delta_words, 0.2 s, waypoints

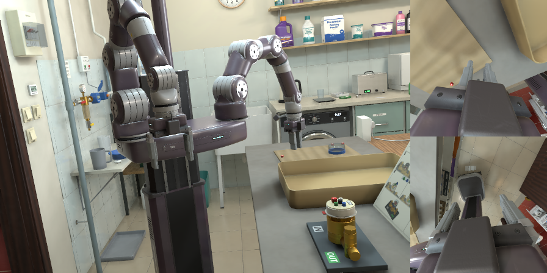R -119 261 1023, 0 100 0, -89 0 -45, 94. L 367 430 1694, 0 100 -2, -76 -1 -65, 27. Base. Camera 1394, -2 20 98, 99 11 0

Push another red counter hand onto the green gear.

R right 0 L left 11 down 6 away 66 tipaway 1 ccw 13 B500500500
